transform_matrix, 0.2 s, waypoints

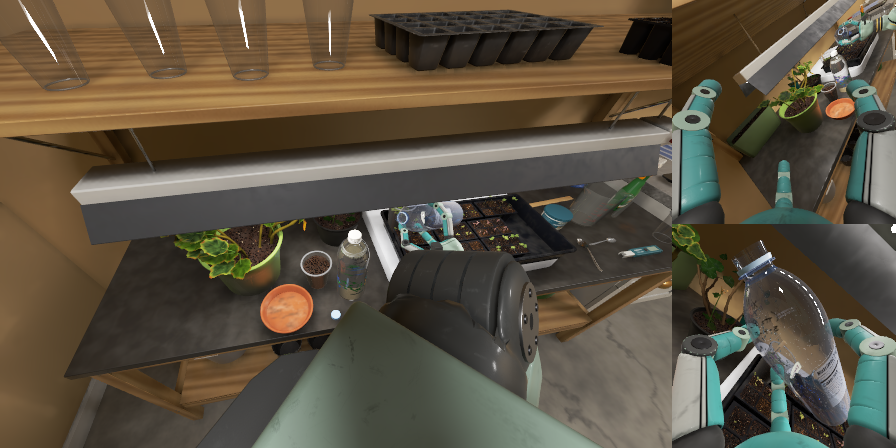R 167 -574 254, 84 -53 13, -54 -83 14, 75, tips 0 -40 146, 48 33 146, -37 11 145. L 523 126 391, 0 -100 -7, -100 0 -5, 142, tips 0 82 147, 71 -41 147, -71 -41 147. Camera 69 -66 719, 40 -58 -71, -82 -57 0
right matrix: -0.038 -0.540 0.841 0.167 0.185 -0.831 -0.525 -0.574 0.982 0.136 0.131 0.254; gripper: 0.075; thumb: 0.000 -0.040 0.146; index: 0.048 0.033 0.146; middle: -0.037 0.011 0.145
left matrix: -0.048 -0.999 0.004 0.523 -0.068 -0.001 -0.998 0.126 0.996 -0.048 -0.068 0.391; gripper: 0.142; thumb: 0.000 0.082 0.147; index: 0.071 -0.041 0.147; middle: -0.071 -0.041 0.147

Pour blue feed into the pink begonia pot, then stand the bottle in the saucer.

right matrix: -0.028 -0.540 0.841 0.167 0.189 -0.829 -0.526 -0.574 0.982 0.144 0.125 0.255; gripper: 0.060; thumb: 0.000 -0.033 0.144; index: 0.028 0.016 0.144; middle: -0.026 0.015 0.144
left matrix: -0.049 -0.999 0.005 0.523 -0.069 -0.001 -0.998 0.127 0.996 -0.049 -0.068 0.390
